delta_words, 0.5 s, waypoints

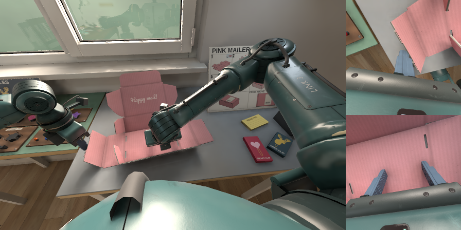R -43 413 273, -11 90 42, 97 0 25, 80. L -306 369 221, -1 100 1, 88 2 -47, 0. Base. Head -15 45. Camera 430, 0 70 71, 100 0 0

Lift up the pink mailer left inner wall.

R down 14 near 1 tipnear 1 tipright 1 open 1 L left 38 down 23 near 12 tipaway 1 cw 8 tipright 4 B500500500
